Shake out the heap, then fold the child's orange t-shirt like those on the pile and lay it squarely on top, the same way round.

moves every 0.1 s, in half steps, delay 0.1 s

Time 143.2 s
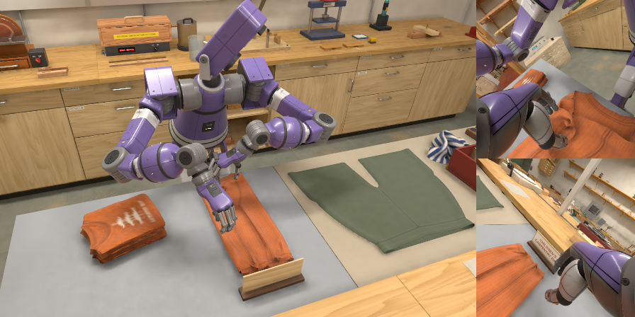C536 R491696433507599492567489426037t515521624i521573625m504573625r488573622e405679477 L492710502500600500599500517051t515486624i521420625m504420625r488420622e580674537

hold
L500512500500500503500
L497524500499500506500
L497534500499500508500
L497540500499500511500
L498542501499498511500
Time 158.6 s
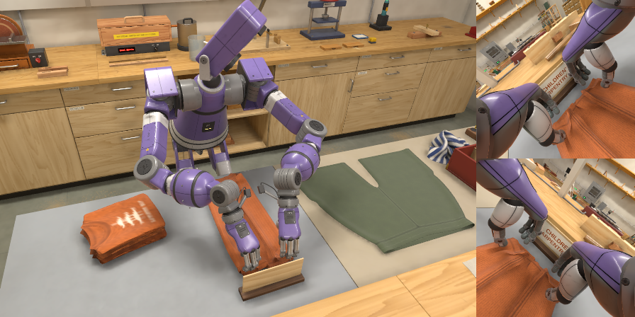C536 R510724420501600499557499418033t515523625i521571626m504571625r488571622e430685476 L538724430500600499492501600033t515477624i521429625m504429625r488428622e568675524

R502524499 L499524496
R502520499 L500522500
R500512500 L500514500
hold
hold
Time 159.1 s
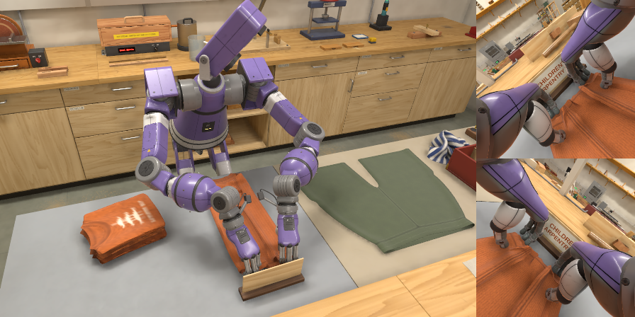C536 R510728420501600499557499418033t515523625i521571626m504571625r488571622e431687477 L538728430500600499492501600033t515477624i521429625m504429625r488428622e567677524

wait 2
R500504500 L500502500
R500506500 L500504500
R500508500 L500508500
R500508500 L500508500
R500508500 L500508500
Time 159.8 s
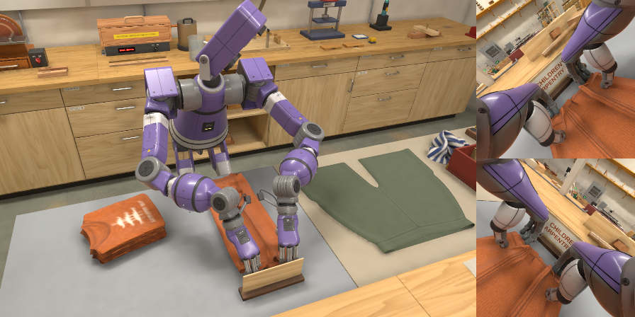C536 R510729420501600499557498418033t515523624i521571626m504571625r488571622e431687477 L538729430500600498492502600033t515477624i521429625m504429625r488428622e567677524

L500510500
L500508500500498500500
Lt500498500i500501500m500501500r500505500
Rt500499500 Lt501493499i500504499
Lt501489498i500506499m500503499
Lr500502500
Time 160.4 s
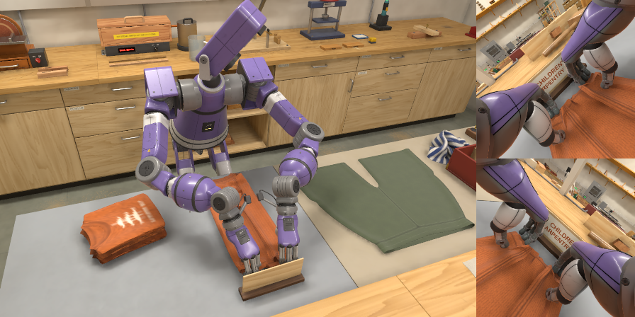C536 R510729420501600499557499418033t515523624i521571626m504571625r488571622e431687477 L538729430500600498491502600029t515474624i521432625m504430625r488433622e567678524

L502508499t501496500i500502500m500502500r500502500
R499508498 Lt500500501r500503500
L500506500t500502501i500499501
Lt500502501r500502500
Rt500501500i500497499m500499500r500498500 Lt500501500i500501500m500502500r500502500
R498508501t500504500i500493499m500496500r500494500 L500508503t501488497i499508498m500506499
R497510502i500494500 L501508504t503474490i499516495m501510497
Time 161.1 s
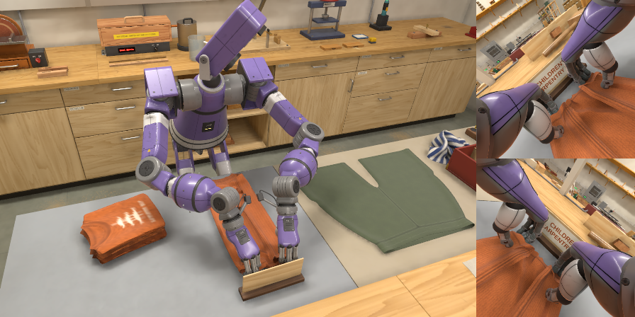C536 R510729420501600499557499418032t515523624i521569625m504570625r488570622e431688477 L538729430500600498491502600019t515468623i521435625m504433625r488437622e567678524

R495510504t500504500m500496500r500494500 L501508507t505464482i499522492m501512496r500502500
R495508504t500504500i500496500m500496500r500494500 L499506506i500518492m500511496r500503500
R495508506t500504500i500495500m500496500r500494500 L499506506t504474485i500520492m500509497r500503500
R495510506t500504500i500495500m500496500r500494500 L501508507t503474485i499521491m500509497r500503500
R495510506t500503500i500495500m500496500r500494500 L501508507t502473484i496521491m501510497r500503500
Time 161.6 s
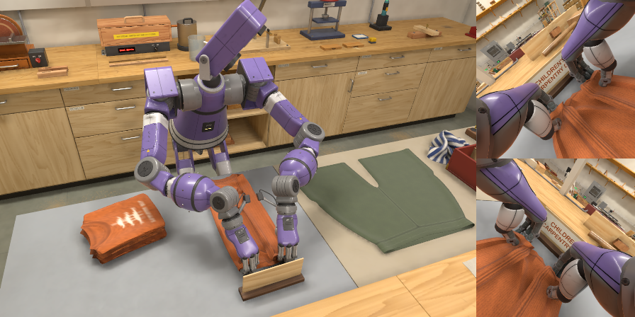C536 R510729421501600499557499418020t515528624i521562625m504564625r488561622e430688478 L538730431500600498491502600000t518456620i524441624m504441623r488440622e567678525

R495508504t500503501i500494500m500496501r500494500 L501510507t502472484r500503500
R495508504t500503501i500494500m500496501r500494500 L499510508i493520491m500511496r500503500
R494510505t500503500i500493499m500495500r500494499 L500510510t505473484i497522490r500503500
R494510505t500505500i500492499m500494499r500494499 Lt505473484i496523490m501512495
Rt500505500i500493499m500494499r500495500 L502510506t505472484r500502500
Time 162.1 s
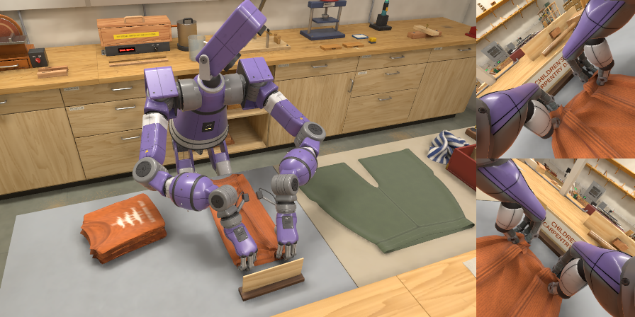C536 R509729422501600499557498418007t515535624i521555626m504557626r487551622e428689478 L538730433500600497491503600000t514453619i522442624m503442624r488445622e569679526

R498510501m500494500 Li499524489
R498510501t500502500i499497499m500495500 Lt507472483i498525489m501513495
Rm500494499 Lr500501500
Rt500508498i499492498m500497499r500499499
Rt502525490i499483493m501493495 Lt506471482i497525488m500514494r500502500
